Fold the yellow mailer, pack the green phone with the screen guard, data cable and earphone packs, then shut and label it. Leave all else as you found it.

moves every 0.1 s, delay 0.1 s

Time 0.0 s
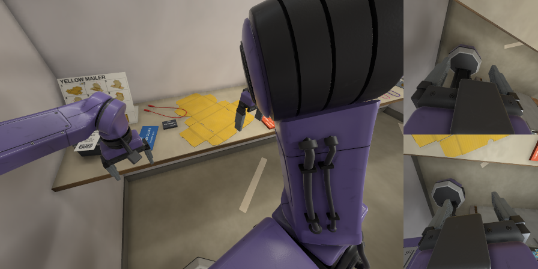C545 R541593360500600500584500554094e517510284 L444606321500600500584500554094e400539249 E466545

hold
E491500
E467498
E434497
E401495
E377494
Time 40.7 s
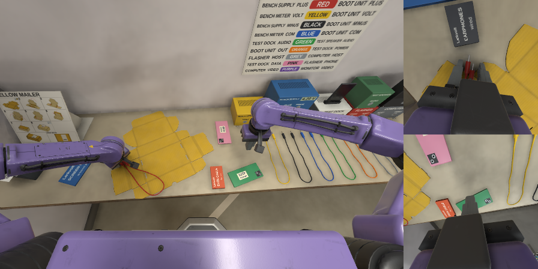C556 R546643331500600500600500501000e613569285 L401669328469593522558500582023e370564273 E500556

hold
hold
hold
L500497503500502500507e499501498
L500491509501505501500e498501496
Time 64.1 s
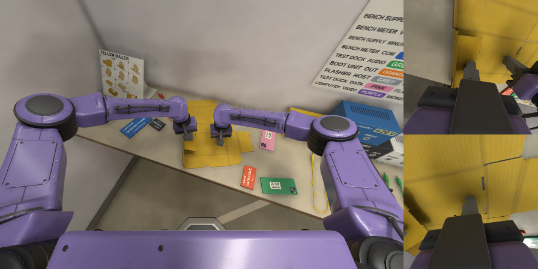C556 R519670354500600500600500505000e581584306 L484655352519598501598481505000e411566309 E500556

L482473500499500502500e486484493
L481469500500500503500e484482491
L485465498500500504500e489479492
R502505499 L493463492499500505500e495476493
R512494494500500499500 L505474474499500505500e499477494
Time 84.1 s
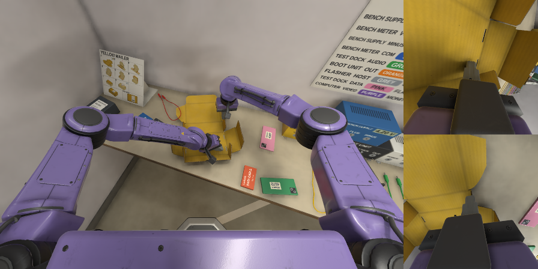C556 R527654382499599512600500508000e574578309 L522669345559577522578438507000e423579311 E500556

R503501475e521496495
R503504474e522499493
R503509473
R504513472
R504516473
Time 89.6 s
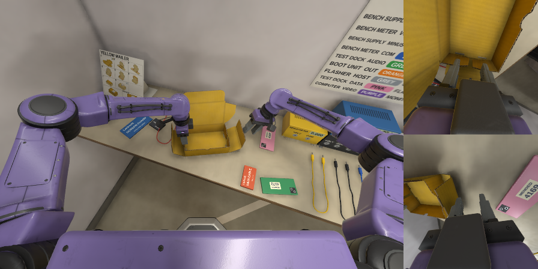C556 R555657361466594497594534508040e608582290 L477656352500600501509501400050e413567309 E500556

hold
hold
hold
R499501502
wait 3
R494502502503502507516
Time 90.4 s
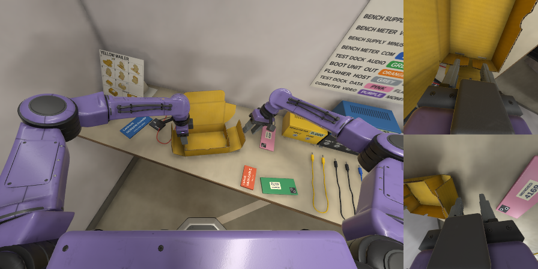C556 R555657361466594497594534508040e608582290 L477656352500600501509501400050e413567309 E500556

R487502502506505514500
R480501502510507518500
R474498503513508519504
R471497504514509517500
R469497505514511515500
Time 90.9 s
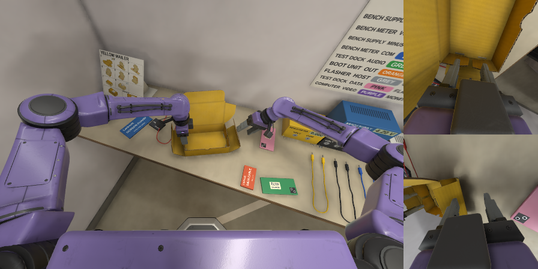C556 R547657362447583513585553506060e612585285 L476656352500600501509501400050e413567309 E500556

R469498505514511510500e507509488
R469499505513510505500
R469498505512509501500
R469498506512508498492 L499507499499500500500
R473498506512508495500 L499507499
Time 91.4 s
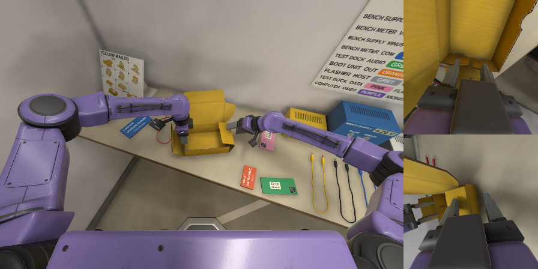C556 R532655365444572541580560506058e614586282 L477656352500600501509501400050e413567309 E500556

R478498505512507492485
R485501505513507485500
R491504506516507477497
R496507506517506472500e482519512
R498507506517505471500e479520513
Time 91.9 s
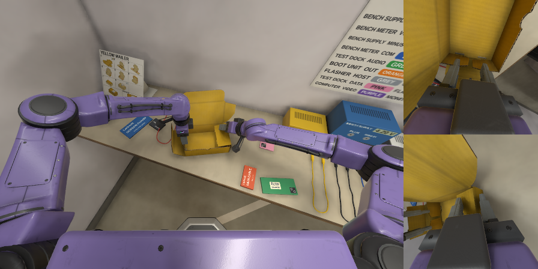C556 R525655366464572560592539508040e610588286 L477656352500600500508500400050e413567309 E500556

R499510504514503472500
R501512502511502474500
R505514501506501482497
R509514502502501491482
R511513502
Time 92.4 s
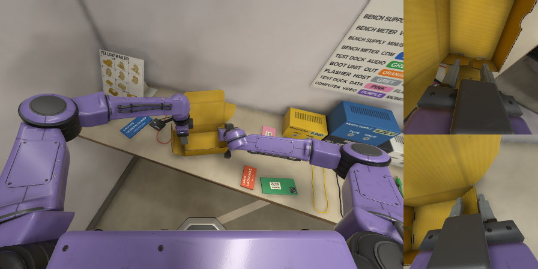C556 R526660367493568573600501508026e601595292 L477656352500600500508500400050e413567309 E500556

R510514502
R509516502
R507516502
R504515501
R502514501
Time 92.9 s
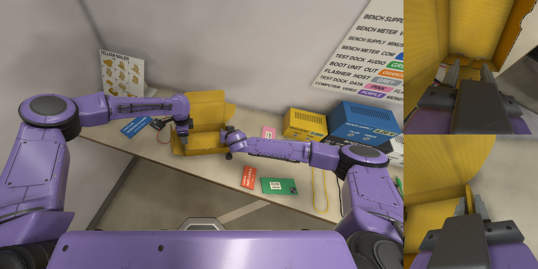C556 R528664367493567573600501508023e601596292 L477656352500600501509501400050e413567310 E500556

R501515501
hold
R502507502
R503500502
R504499502
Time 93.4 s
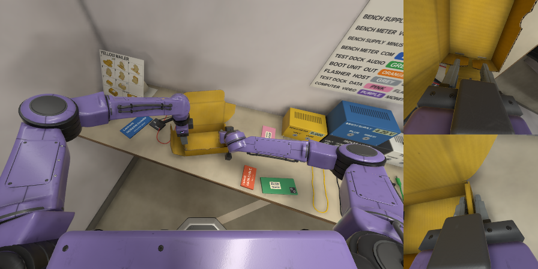C556 R528665367494569572600501508022e600596292 L477656352500600500509500400050e413567309 E500556

R503500502502500500485
hold
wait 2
R502504502
R502508502
R502513502
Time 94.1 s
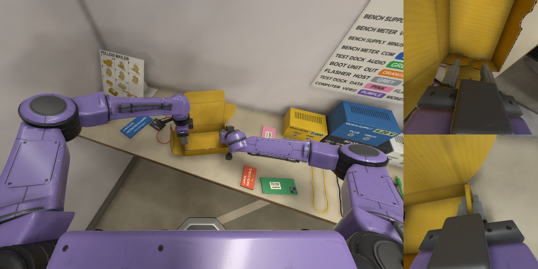C556 R528664367493569572600501508013e601596292 L477656352500600500509500400050e413567309 E500556

R503514502
R503514502500501500505
hold
R503514502500501500509
R503515502
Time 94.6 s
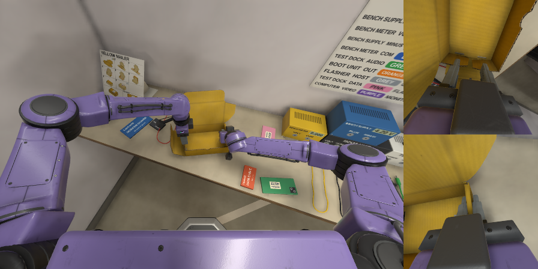C556 R528665368494569573600501508014e601596293 L477656353500600500509500400050e413568310 E500556

R503513502
R503513502
R502513502501501499510 L500503500
L500485500
L499465500500500500490e491481495
